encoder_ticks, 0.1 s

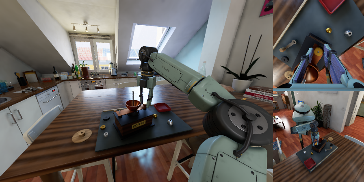R joints 39 124 -69 77 -59 112 69, 706 76 129, 3 3 -100, -31 -95 -4, 32. Torso joints 600. Base. Head 13 19. Camera 247 21 352, 92 21 -32, 22 -97 0
2496,3456,1262,2922,1377,3323,2832,32,600,0,0,2048,2195,2264

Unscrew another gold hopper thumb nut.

2494,3461,1257,2922,1386,3322,3143,32,599,0,0,2048,2195,2264
